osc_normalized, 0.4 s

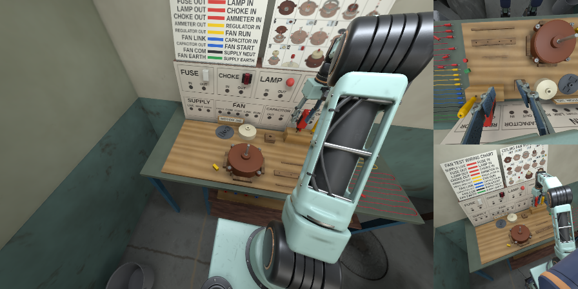R 581 -142 267, -2 0 -100, -23 97 1, 58. Base. Camera -6 150 722, 61 12 -78, 19 -98 0

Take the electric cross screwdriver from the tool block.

[0.411, -0.281, 0.131, -0.011, -0.007, -0.250, 0.17, 0.000, 0.000, 0.000]
